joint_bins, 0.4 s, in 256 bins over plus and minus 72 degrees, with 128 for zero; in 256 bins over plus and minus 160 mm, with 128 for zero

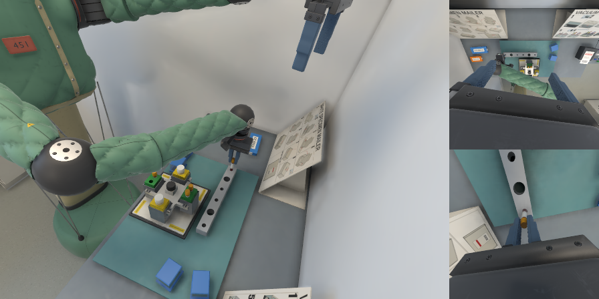R joints 75 -2 -93 75 -105 84 -25, 738 295 103, 1 -1 -100, -97 -23 -1, 13. L joints 105 29 -81 73 98 -109 46, 912 159 608, 0 0 -100, 0 -100 0, 110. Torso joints 754. Base. Camera 1001 -279 740, -35 64 -68, 82 56 11

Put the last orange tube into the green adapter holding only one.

136 135 134 143 135 136 134 23 128 128 128 128 128 128 128 255 128 128 128 128
